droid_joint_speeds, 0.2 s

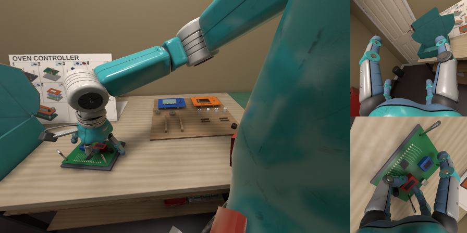R joints 54 37 -74 96 46 -68 134, 468 -133 41, 30 9 -95, 49 -87 7, 12, tips 0 -10 121, 76 0 121, 0 15 121, -75 0 122. L joints -61 73 37 143 -62 -10 -123, 342 406 369, 95 -31 -7, -29 -94 17, 126, tips 0 73 123, 73 0 123, 0 -73 123, -73 0 123. Torso joints 484. Base. Head -55 36. Camera 125 -71 344, 46 -66 -59, -82 -57 0

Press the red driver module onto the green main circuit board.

[0.05, -0.05, 0.00, -0.11, 0.14, -0.05, -0.10, 1.00, 0.000, 0.000, 0.000, 0.000, 0.000, 0.000, 0.000, 0.000, 0.000, 0.000, 0.000, 0.000, -0.01, -0.01, 0.01, 0.01, 0.00, 0.00, 0.00, 0.00, 0.000, 0.000, 0.000, 0.000, 0.000, 0.000, 0.000, 0.000, 0.000, 0.000, 0.000, 0.000, 0.000, 0.000, 0.000, 0.00, 0.00, 0.00]
